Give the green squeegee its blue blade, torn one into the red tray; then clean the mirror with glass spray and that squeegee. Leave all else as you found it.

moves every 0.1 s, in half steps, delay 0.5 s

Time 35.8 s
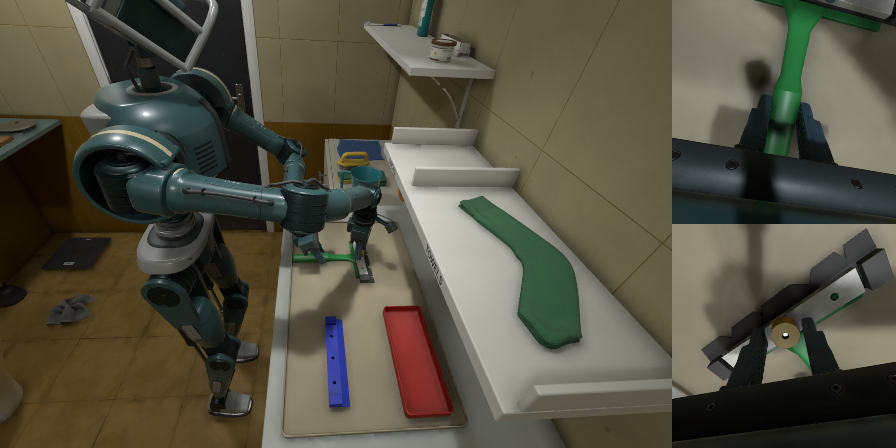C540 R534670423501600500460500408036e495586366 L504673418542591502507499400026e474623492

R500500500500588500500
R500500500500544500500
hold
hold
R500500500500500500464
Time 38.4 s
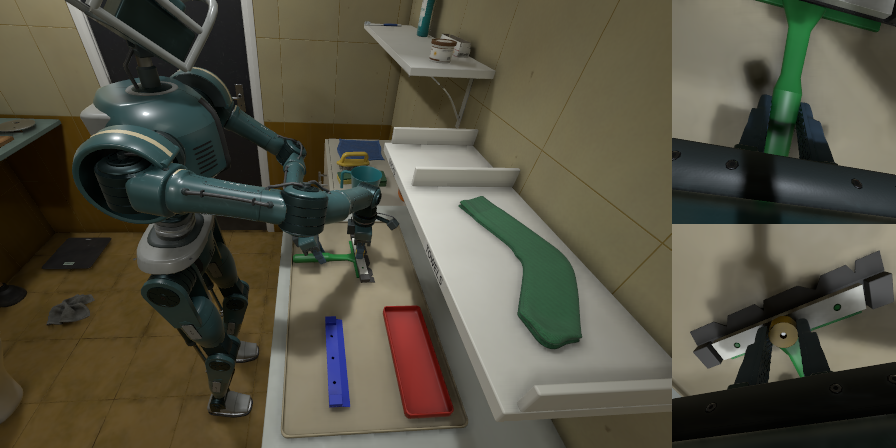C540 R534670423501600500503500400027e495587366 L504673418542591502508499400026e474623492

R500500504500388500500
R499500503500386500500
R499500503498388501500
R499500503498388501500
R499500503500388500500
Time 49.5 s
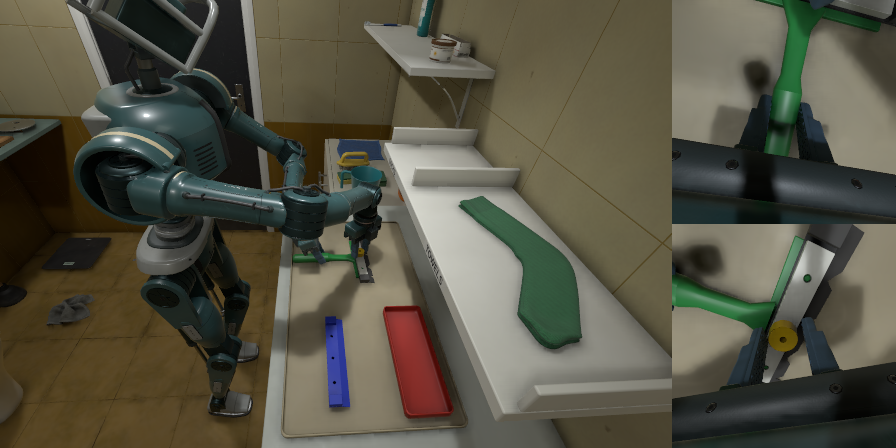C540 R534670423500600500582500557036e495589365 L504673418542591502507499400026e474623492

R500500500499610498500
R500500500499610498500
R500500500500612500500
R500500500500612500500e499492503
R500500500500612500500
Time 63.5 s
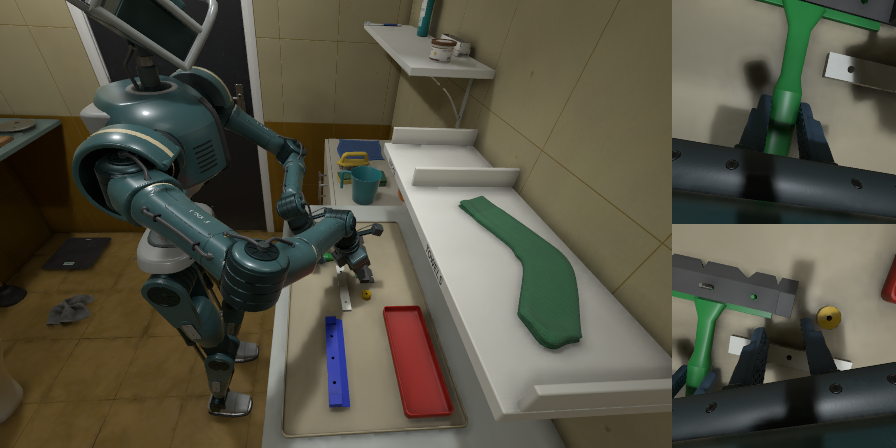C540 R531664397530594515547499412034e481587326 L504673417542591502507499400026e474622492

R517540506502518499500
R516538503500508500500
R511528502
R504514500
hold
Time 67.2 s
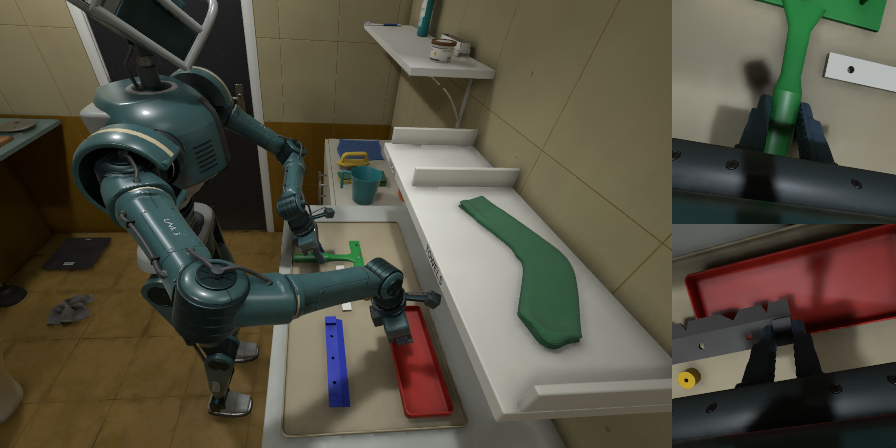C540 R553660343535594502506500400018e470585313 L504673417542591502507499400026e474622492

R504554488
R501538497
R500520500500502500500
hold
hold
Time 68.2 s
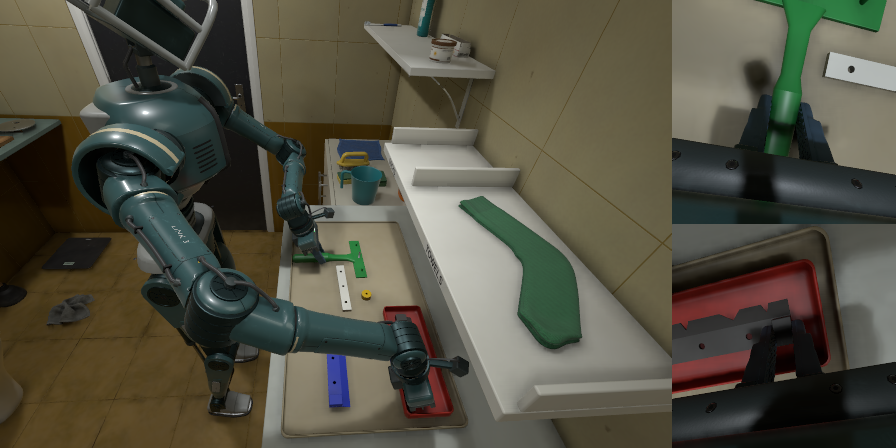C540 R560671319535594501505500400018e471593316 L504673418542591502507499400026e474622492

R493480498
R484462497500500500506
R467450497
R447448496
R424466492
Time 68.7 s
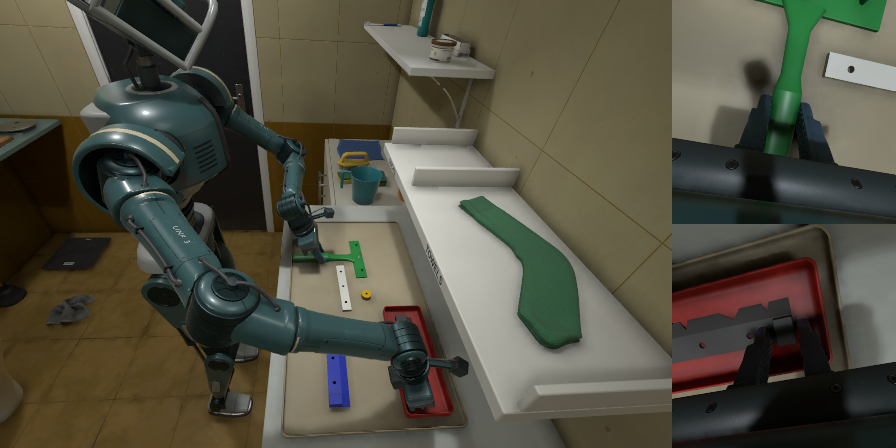C540 R560672319534594502505500400028e471593316 L504673418542591502507499400026e474622492

R407488492
R398500491
R398502491
R398502491
R403502491
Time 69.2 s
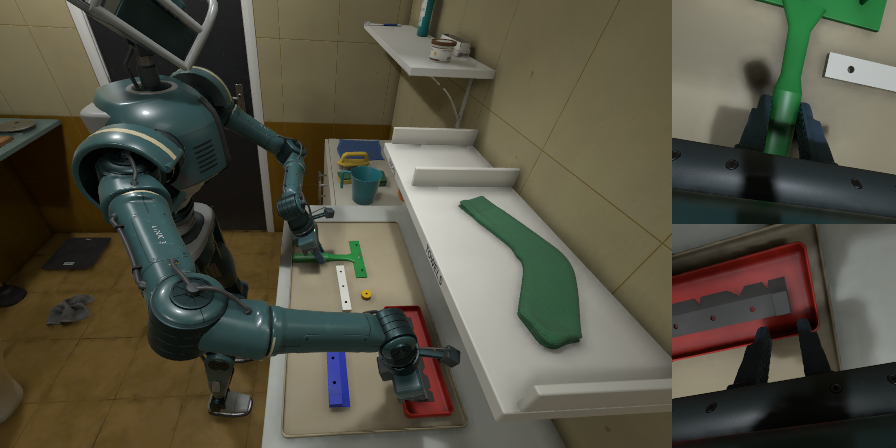C540 R551661318535594502505500400030e463587308 L504673418542591502507499400026e474622492

R411502491
R427502493
R452508497
R474514499
R491512499
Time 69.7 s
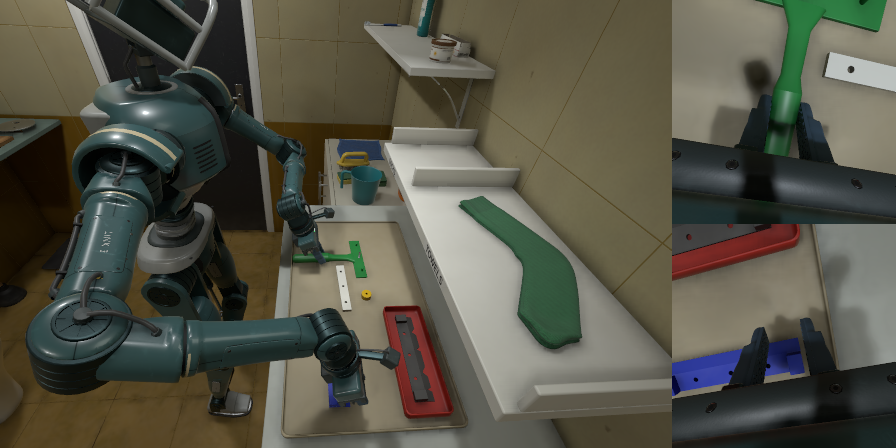C540 R524660316535594501505500400034e441583297 L504673417542591502507499400026e474622492

hold
hold
R500500500
R503502501
R513516501500498500500
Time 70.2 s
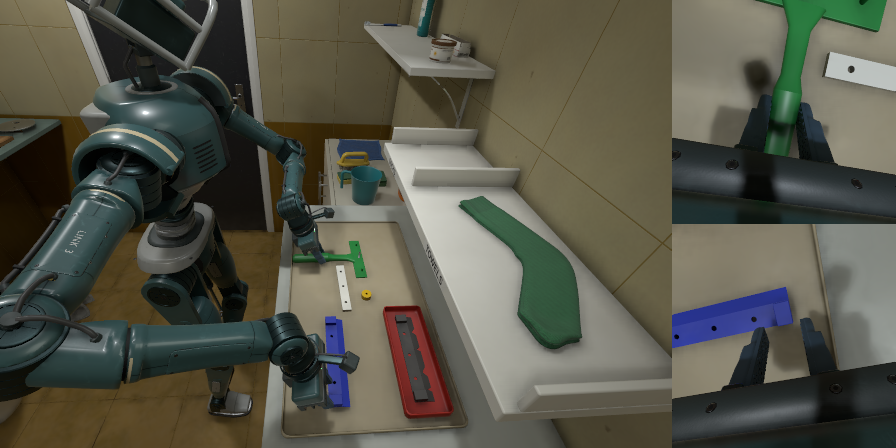C540 R510662315534594501505500400034e426580294 L504673418542591502507499400026e474622492

R523532504
R523538504
R515536501
R506522500
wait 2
R500498500500500500466
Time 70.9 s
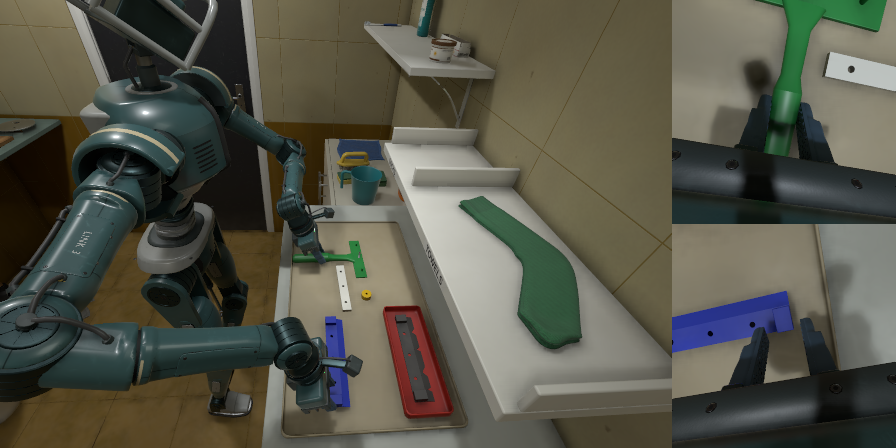C540 R513666315534594502506500400034e430582294 L504673418542591502507499400026e474622492

hold
hold
hold
hold
hold
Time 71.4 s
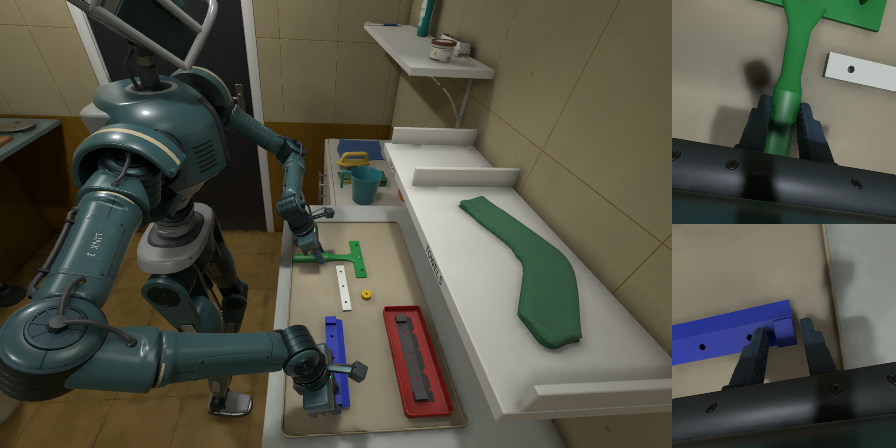C540 R515671315534594502506500400034e434583295 L504673418542591502507499400026e474622492

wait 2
R500480500
R502458506
R507452531
R515462563
R522478588500498500500e543500507
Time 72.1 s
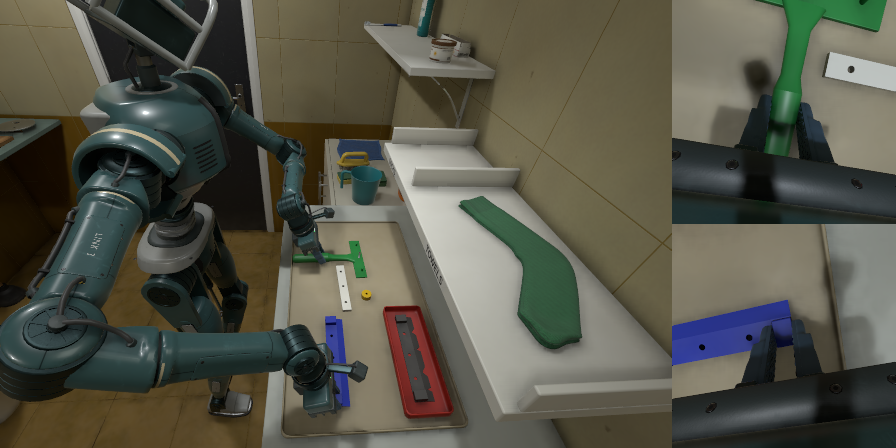C540 R515671315534594502506500400018e434583295 L504673418542591502507499400026e474622492

R526490597
R526496599500498500500
R523502602
R524500604502498499500
R524500604e577508540
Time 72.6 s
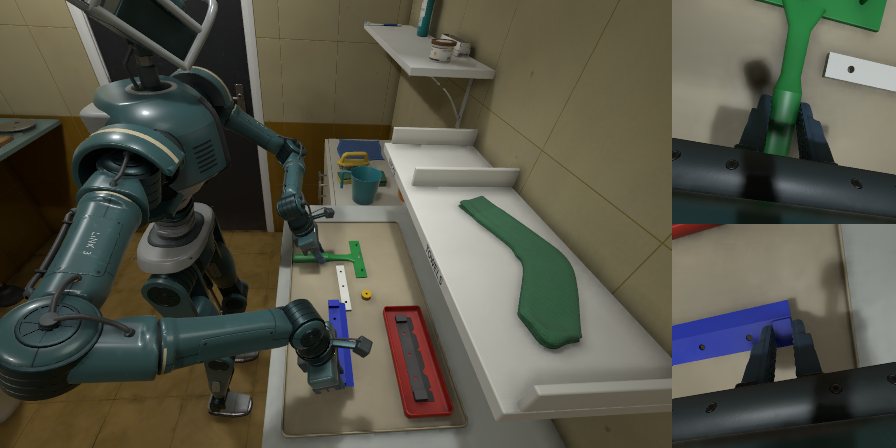C540 R517662324534594502506500400018e434582295 L504673417542591502507499400026e474622492

R526500603
R527498601500498500500
R524498600
R523498602
R525500602499498498500
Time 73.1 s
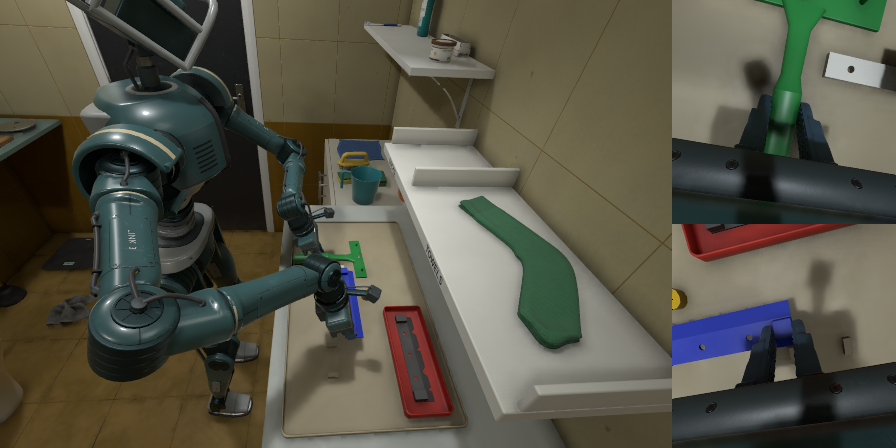C540 R524661351534594503507500400018e451585301 L504673417542591502507499400026e474622492

R524500600e564504574
R522500592502498499500
R521500578502498499500
R513510553
R506520528
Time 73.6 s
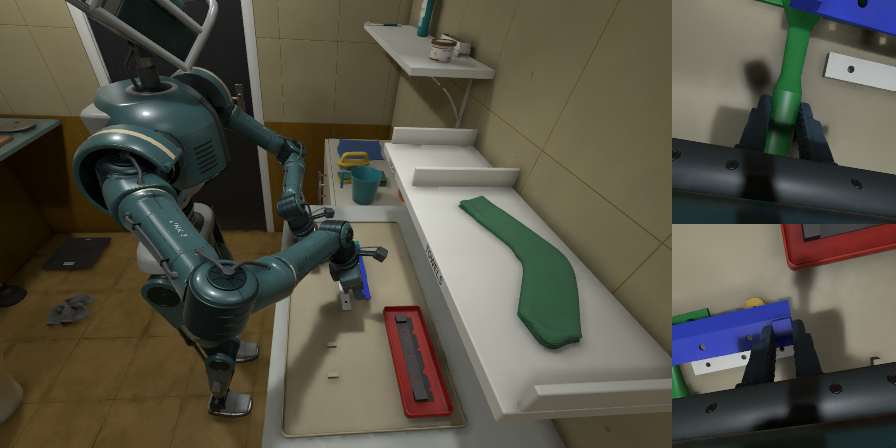C540 R531661379534594503508500400018e472588315 L504673417542591502507499400026e474623492

R502516510
hold
hold
R500500500
hold
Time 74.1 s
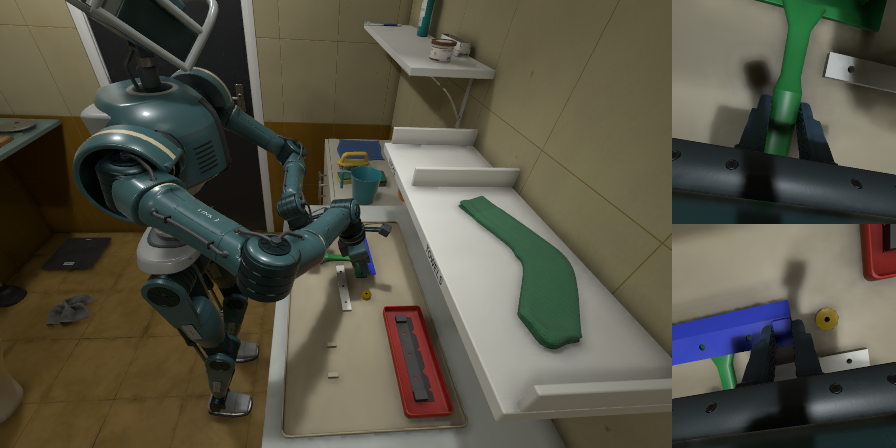C540 R536662399535594503510500400018e484590332 L504673418542591502507499400026e474623492

R502506499
R502510499501500502500
R502512499
R500510500
R499510498
R499512498
R500512500
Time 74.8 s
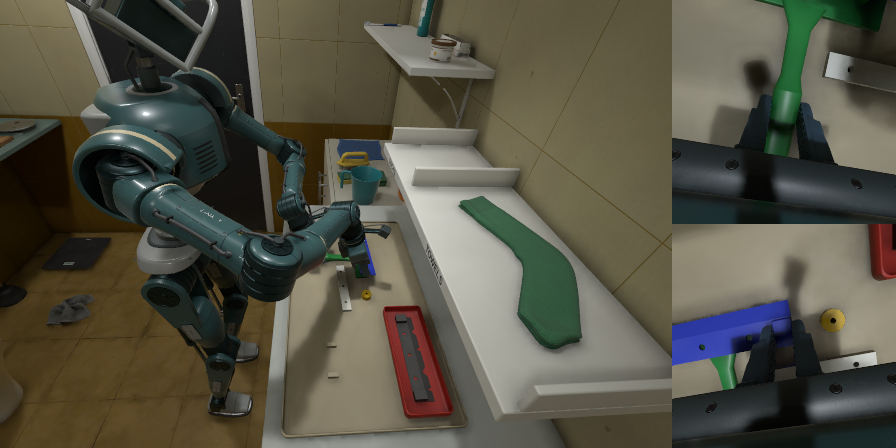C540 R537664399535594503510500400018e485591334 L504673418542591502507499400026e474623492

R500512500
R500510500
R500510500
R500512500
R500512500
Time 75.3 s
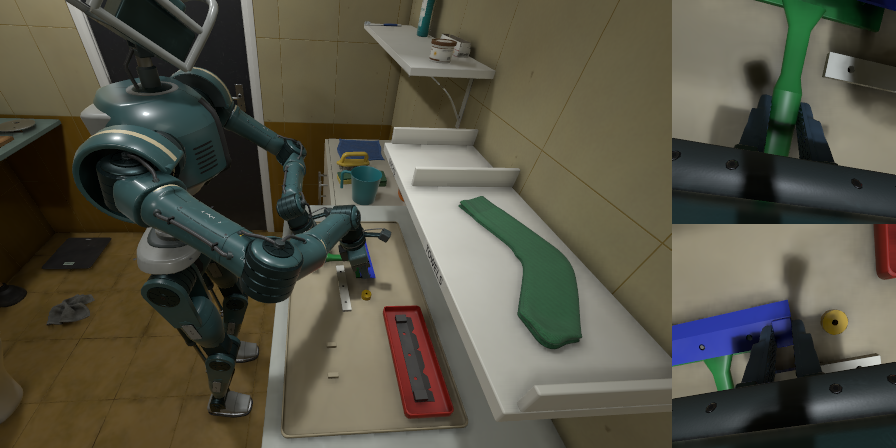C540 R537667399534594504510500400018e485593334 L504673418542591502507499400026e474623492

R500512500
R500510500
hold
hold
R500502500500500500514
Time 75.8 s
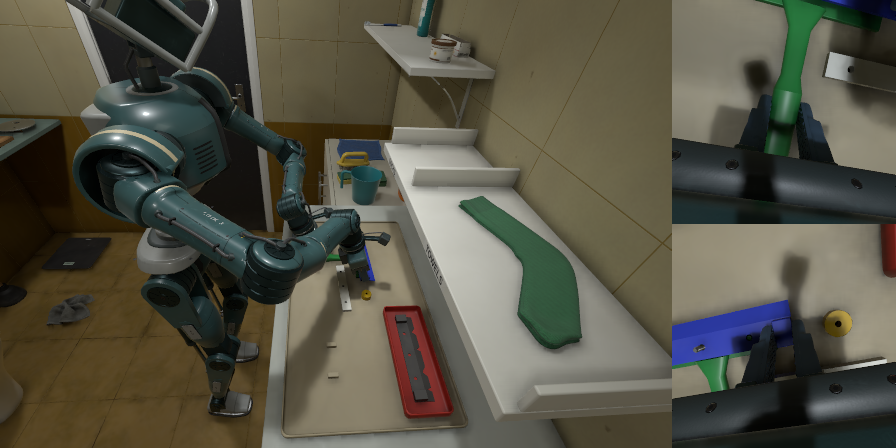C540 R537670399534594504510500400018e485594335 L504673418542591502507499400026e474623492

hold
hold
hold
R496490500
R489470500
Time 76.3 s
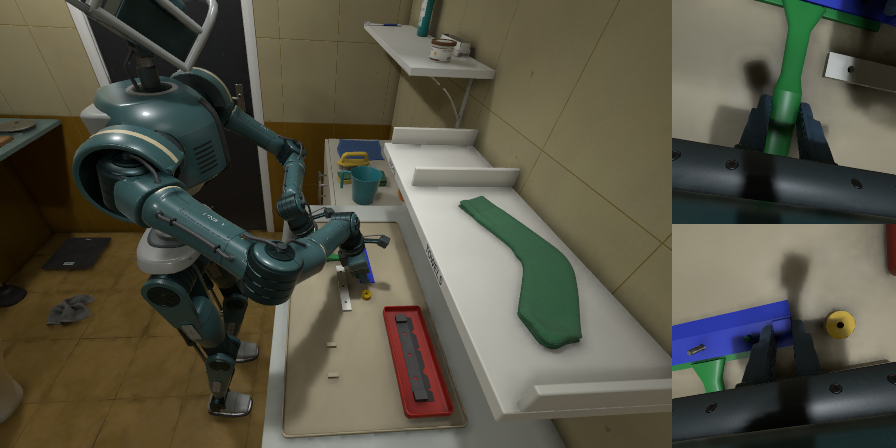C540 R537672399534594504510500400018e485595335 L504673418542591502507499400026e474623492

R486458497500494500506
R483462496500484500500
R485474493498474501500
R489486493498466501500
R491498493499464503500e491484482
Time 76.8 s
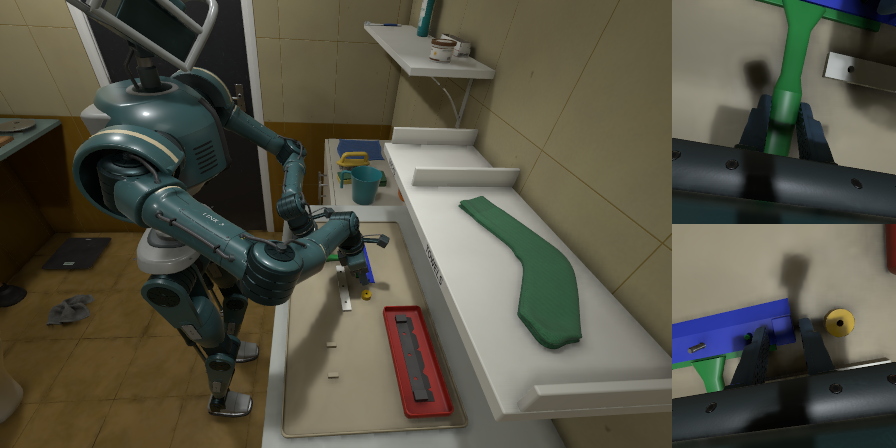C540 R536671399534594504510500400032e485595335 L504673418542591502507499400026e474623492

R492502495501464502500
R491500493500464500500
R491500493500464500500
R491500493498464501500
R491500493498464501500
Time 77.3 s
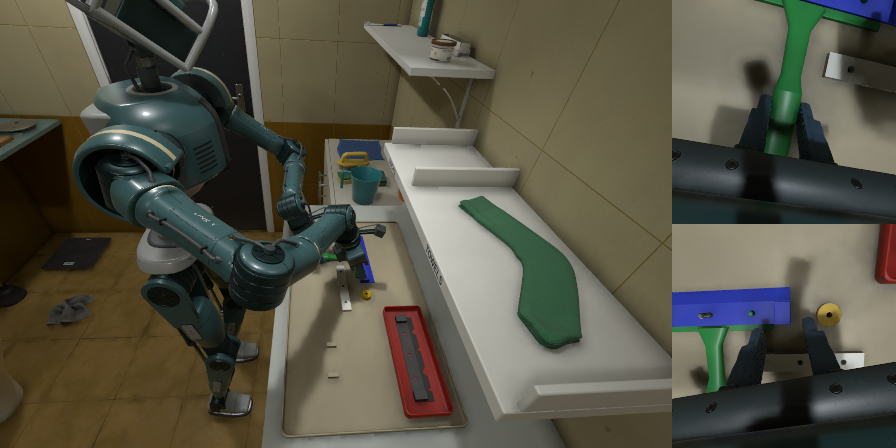C540 R532664398533594510530500405038e482591329 L504673418542591502507499400026e474623492

R491500493501464502500
R491500493501462502500
R491500493500462500500
R491500493498464501500
R490500491498464501500
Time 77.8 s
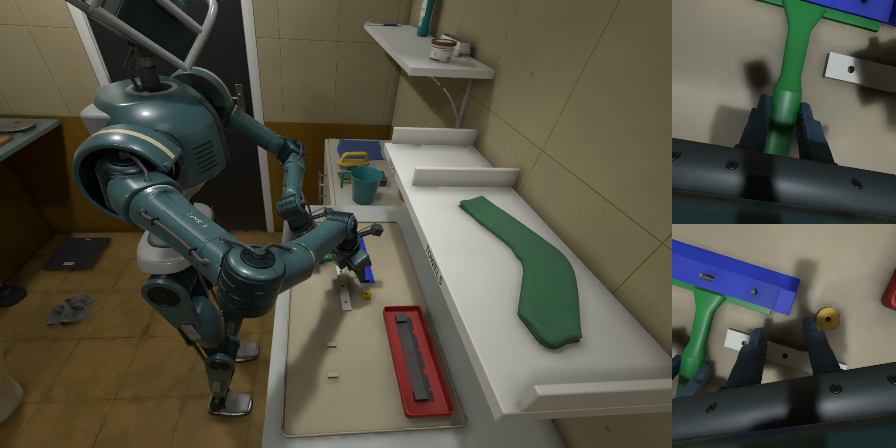C540 R530664396527594519560499420038e480588325 L504673418542591502507499400026e474623492

R489500493500464500500
R489502493500464500500
R490502491498462501500
R490500491498462501500
R490500491499464503500e499494498
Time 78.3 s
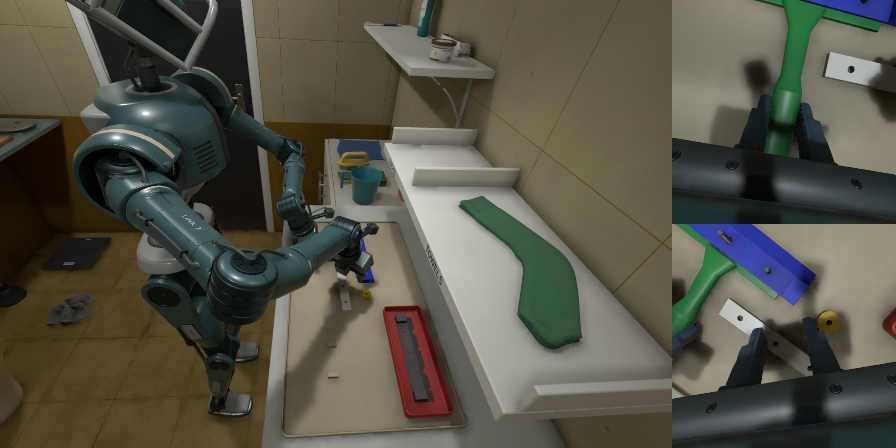C540 R527664394518595526583499444038e477588321 L504673418542591502507499400026e474623492

R490500491501464502500
R490500491500464500500
R488502492498464501500
R491502493498468501500
R492508496500476500500
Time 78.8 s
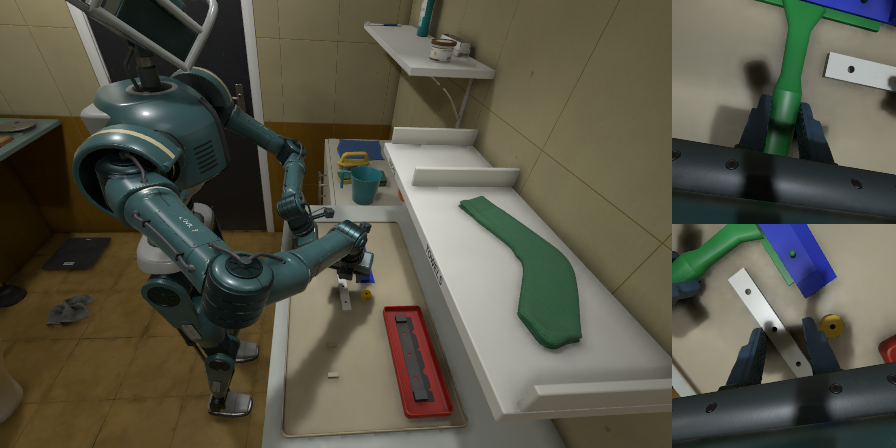C540 R525664392508595530597499476038e476588320 L504673418542591502507499400026e474623492

R494522502500486500500
R498526505
R500516504
R501502502500500500500
hold
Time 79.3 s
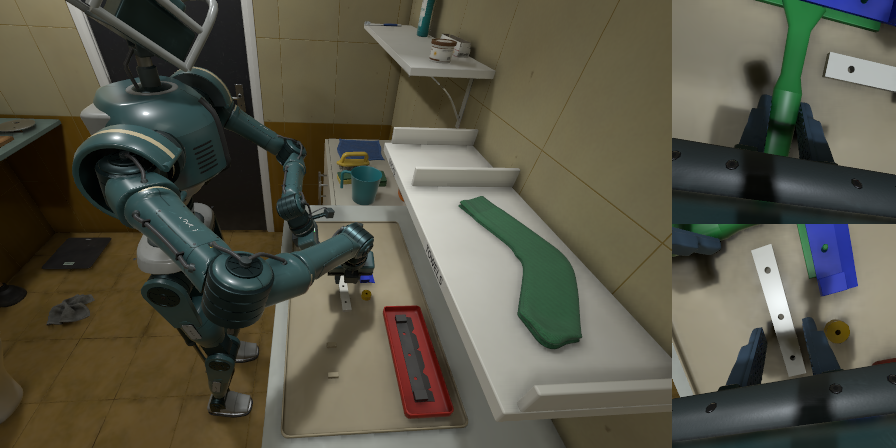C540 R522664390498595531600500506038e476588320 L504673418542591502507499400026e474623492

hold
R500514504
R498530507
R498532507
R500524506
R500514504
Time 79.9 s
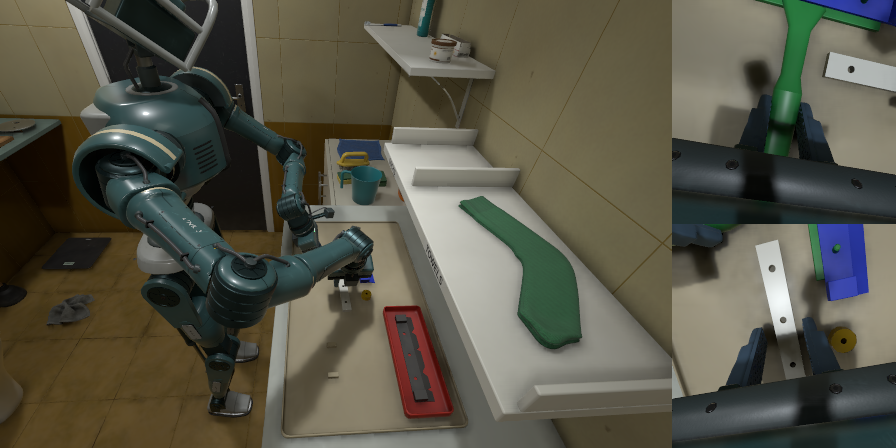C540 R522668390497595530599500511038e477590321 L504673418542591502507499400026e474623492

hold
hold
R500500500500500500462
hold
hold
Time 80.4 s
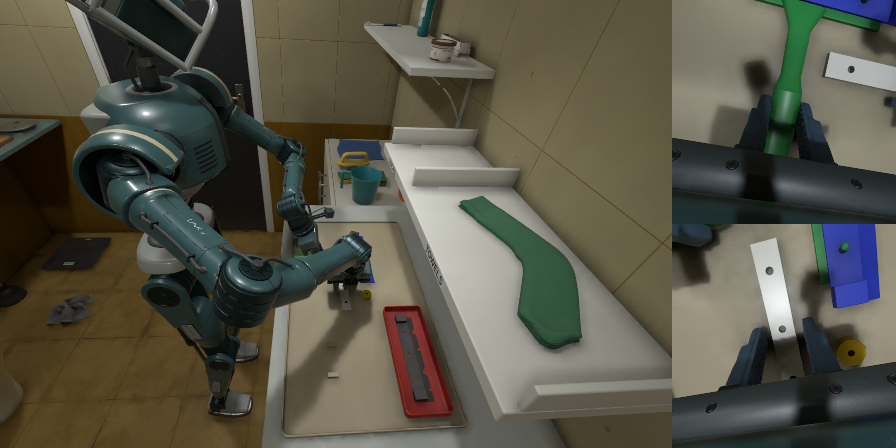C540 R521674392497595530599500511038e478593323 L504673418542591502507499400026e474623492

hold
hold
hold
R500480500
R501460502
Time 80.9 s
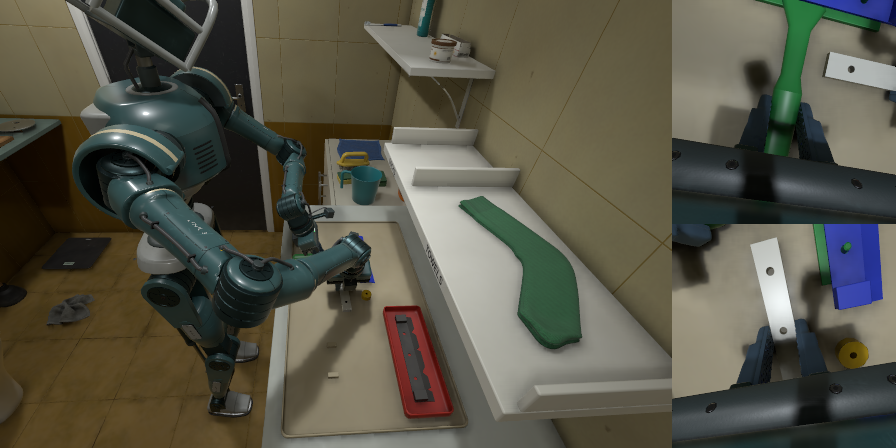C540 R521674392497595530599500511024e478593324 L504673418542591502507499400026e474623492

R507448512
R512448527
R522466554e532484541
R532488575500502500500
R539500586
R539502586
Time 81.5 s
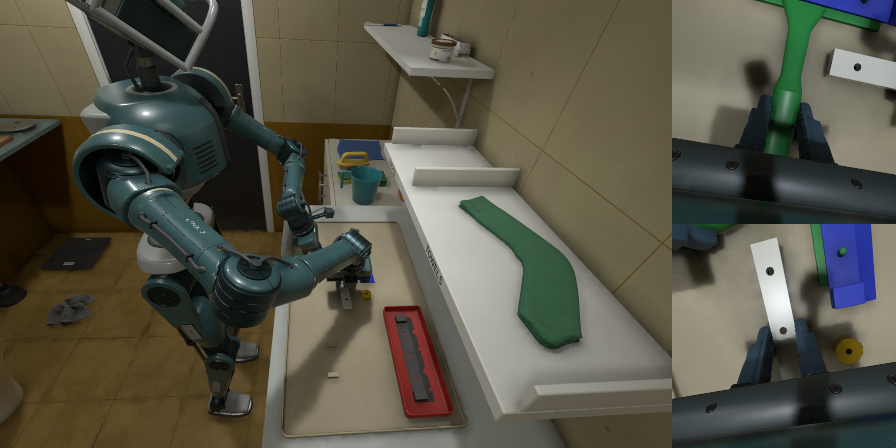C540 R521670392497595530599500511023e478591323 L504673418542591502507499400026e474623492

R534502579
R528504564
R517510541
R510516522
R505514507
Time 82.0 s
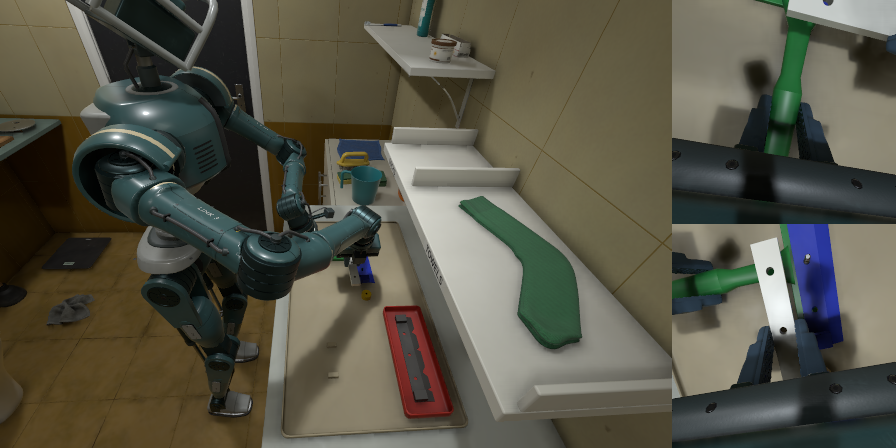C540 R528663407497595530600500510023e486589335 L504673418542591502507499400026e474623492

hold
R500500500
hold
hold
R500504500
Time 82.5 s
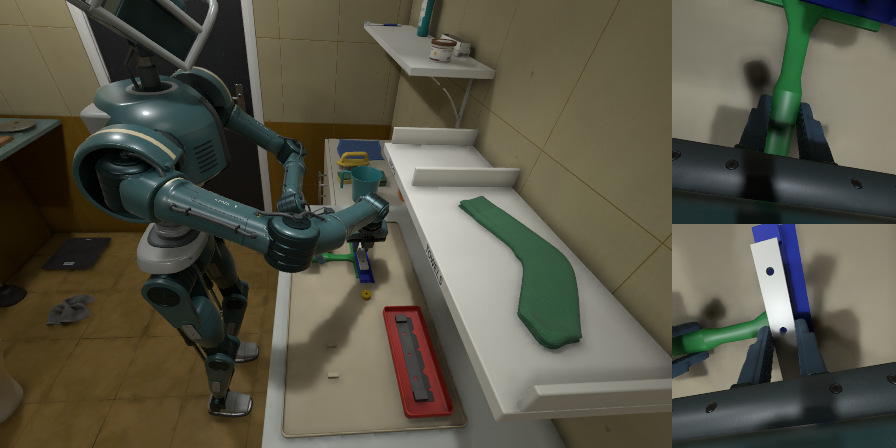C540 R534665422497595530600500510023e491592349 L504673418542591502507499400026e474623492

R499508498
R499512498501502502500
R499512498
R500512500
R500512500
R500512500
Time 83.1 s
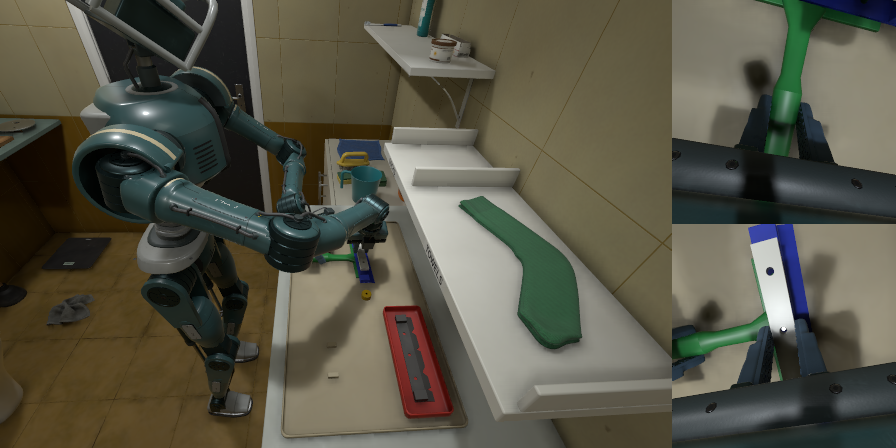C540 R535667422497595530600500510023e491593350 L504673418542591502507499400026e474623492

R500510500
R500510500
R500512500
R500510500
R500506500
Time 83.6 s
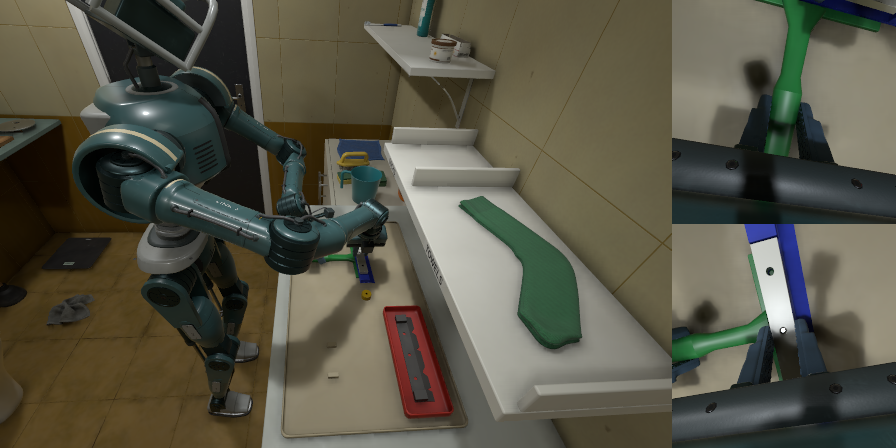C540 R534670422496595531600501509023e491594350 L504673418542591502507499400026e474623492

hold
hold
R500502500500500500513
hold
hold
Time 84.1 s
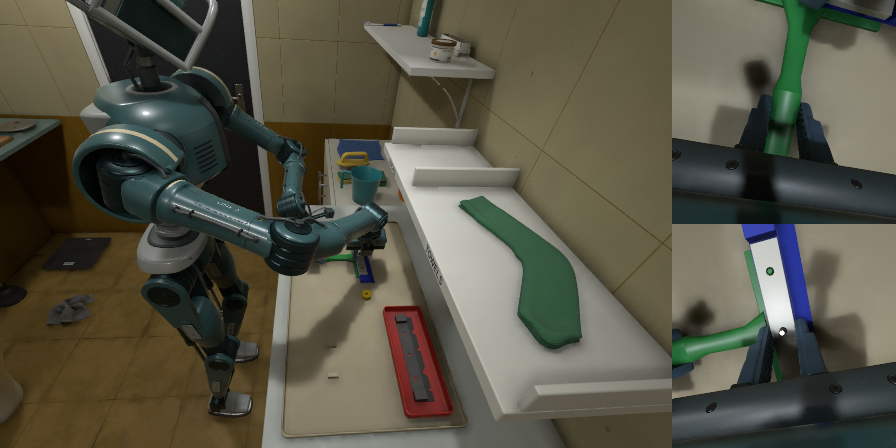C540 R534672422496595531600501509023e491596351 L504673418542591502507499400026e474623492

hold
R497496499
R498480494
R501464480497500499504
R504456460493500498500
R507462438487498499500
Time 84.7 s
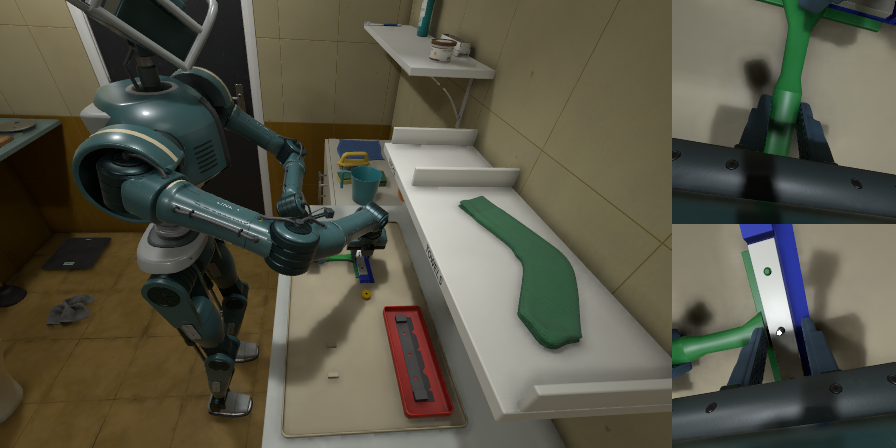C540 R535672422497595531600501509036e491596351 L504673418542591502507499400026e474623492

R507480416480498499500
R507496404475500496500e492468467
R508502401473500495500
R505504406473498497500
R504510419478498498500
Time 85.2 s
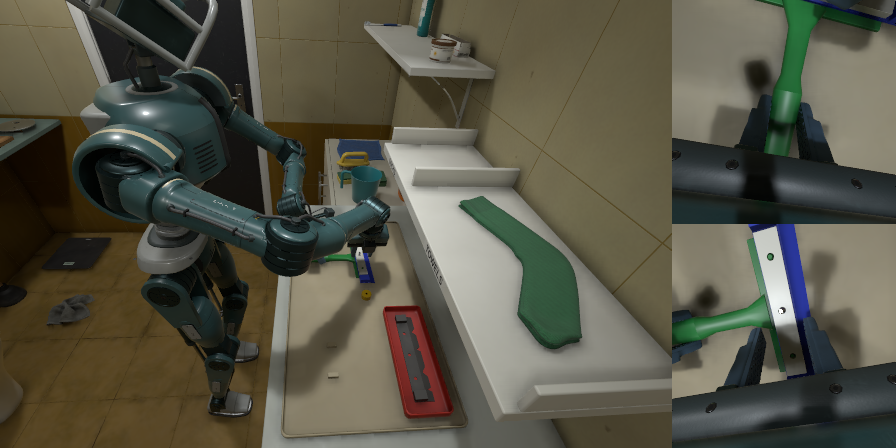C540 R535665416497596527600500509040e491592347 L504673418542591502507499400026e474623492

R504518443485500499500
R503524473491500499500
R501524491
R500514500500500500500
hold
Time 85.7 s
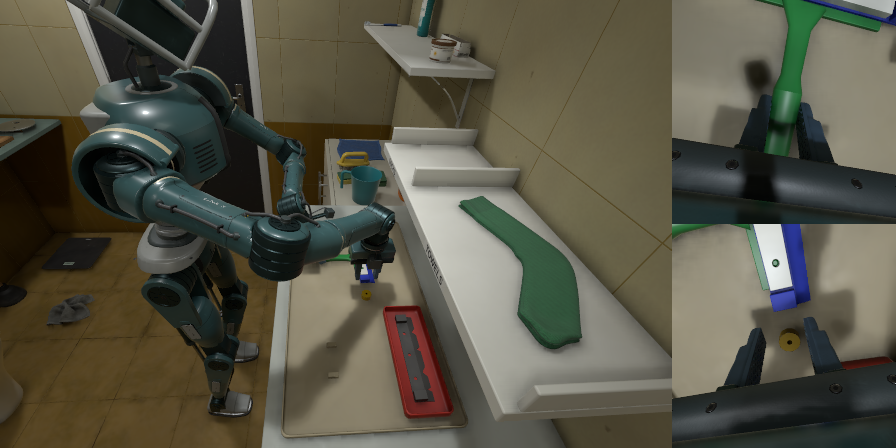C540 R536664391500600505599500510040e488585338 L504673418542591502507499400026e474622492

hold
R500514500
R499526498
R499530498
R500522500
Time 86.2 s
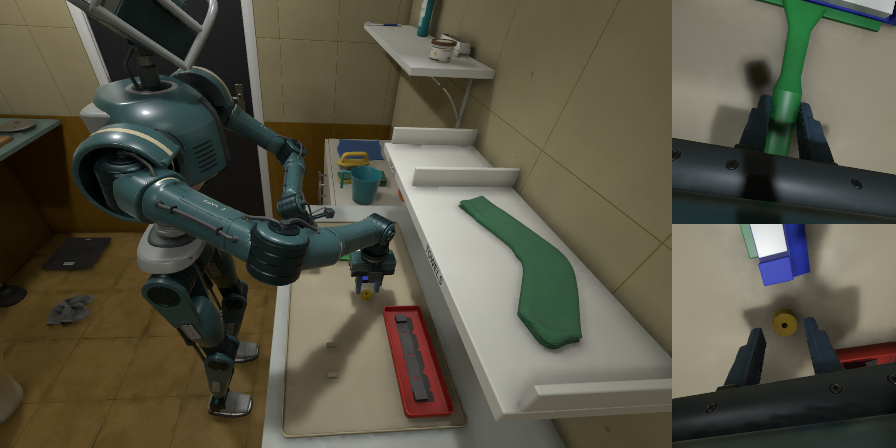C540 R537669386500600500599500510040e487586337 L504673418542591502507499400026e474622492

R500514500
hold
hold
R500500500500500500460
hold
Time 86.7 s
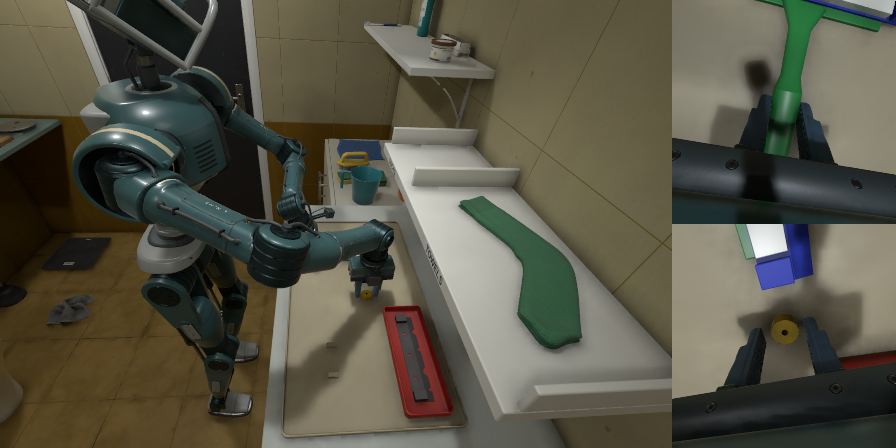C540 R537674385500600500599500510040e487588338 L504673418542591502507499400026e474622492

hold
hold
hold
hold
R500480500
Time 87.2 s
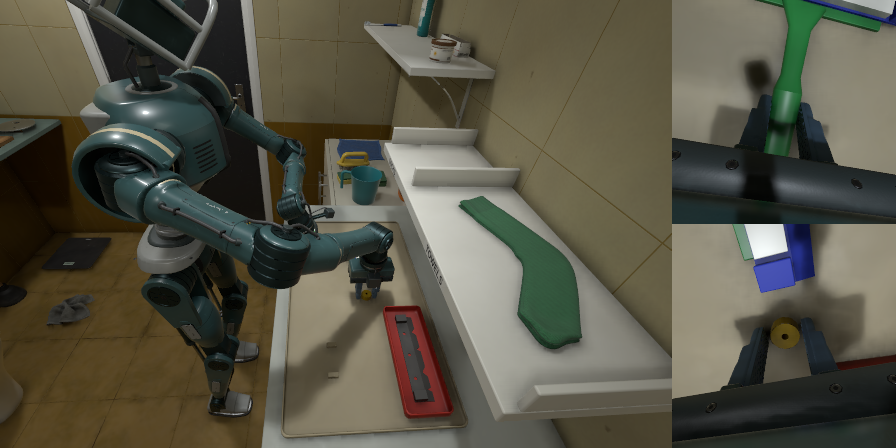C540 R537675385500600500599500510030e487589338 L504673418542591502507499400026e474622492

R501460504
R500450523
R497456548
R493472573
R493488590500502500500
R494498598
